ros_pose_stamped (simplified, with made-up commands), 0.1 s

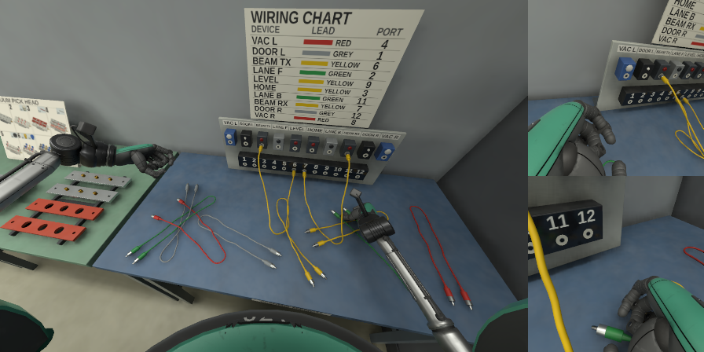R 462 -328 9, 47 26 -84, 48 -87 0, 21, tips 17 21 107, 17 71 108, 6 43 75, -10 40 66, -22 39 60. L 482 290 217, -22 -73 -65, -97 24 5, 11, tips 17 -28 106, 17 -66 108, 6 -43 74, -10 -40 66, -22 -39 60. Base. Head 0 45. Camera 89 0 594, 70 0 -72, 0 -100 0
right_pose: {position: {x: 0.4620, y: -0.3285, z: 0.0092}, orientation: {x: -0.929, y: -0.240, z: -0.273, w: 0.070}}
right_gripper: {position: 0.0213}
right_thumb: {thumb_x: 0.0167, thumb_y: 0.0208, thumb_z: 0.1069}
right_index: {index_x: 0.0167, index_y: 0.0708, index_z: 0.1078}
right_middle: {middle_x: 0.0057, middle_y: 0.0434, middle_z: 0.0746}
right_ring: {ring_x: -0.0100, ring_y: 0.0397, ring_z: 0.0656}
right_little: {little_x: -0.0218, little_y: 0.0390, little_z: 0.0600}
left_pose: {position: {x: 0.4817, y: 0.2898, z: 0.2167}, orientation: {x: 0.568, y: -0.708, z: 0.240, w: 0.345}}
left_gripper: {position: 0.0111}
left_thumb: {thumb_x: 0.0172, thumb_y: -0.0285, thumb_z: 0.1064}
left_index: {index_x: 0.0174, index_y: -0.0657, index_z: 0.1076}
left_middle: {middle_x: 0.0064, middle_y: -0.0434, middle_z: 0.0741}
left_ring: {ring_x: -0.0099, ring_y: -0.0402, ring_z: 0.0660}
left_little: {little_x: -0.0218, little_y: -0.0391, little_z: 0.0595}
base: {forward: 0.0000, left: 0.0000, turn_left: 0.000}
head: {pan: -0.002, tilt: 0.784}

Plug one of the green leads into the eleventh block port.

right_pose: {position: {x: 0.4619, y: -0.3286, z: 0.0092}, orientation: {x: -0.929, y: -0.241, z: -0.273, w: 0.070}}
right_gripper: {position: 0.0116}
right_thumb: {thumb_x: 0.0173, thumb_y: 0.0287, thumb_z: 0.1063}
right_index: {index_x: 0.0177, index_y: 0.0658, index_z: 0.1078}
right_middle: {middle_x: 0.0057, middle_y: 0.0435, middle_z: 0.0751}
right_ring: {ring_x: -0.0101, ring_y: 0.0397, ring_z: 0.0657}
right_little: {little_x: -0.0215, little_y: 0.0390, little_z: 0.0600}
left_pose: {position: {x: 0.4817, y: 0.2899, z: 0.2165}, orientation: {x: 0.568, y: -0.708, z: 0.240, w: 0.345}}
left_gripper: {position: 0.0114}
left_thumb: {thumb_x: 0.0174, thumb_y: -0.0279, thumb_z: 0.1064}
left_index: {index_x: 0.0172, index_y: -0.0658, index_z: 0.1076}
left_middle: {middle_x: 0.0064, middle_y: -0.0435, middle_z: 0.0742}
left_ring: {ring_x: -0.0099, ring_y: -0.0401, ring_z: 0.0660}
left_little: {little_x: -0.0216, little_y: -0.0391, little_z: 0.0597}
head: {pan: -0.001, tilt: 0.782}
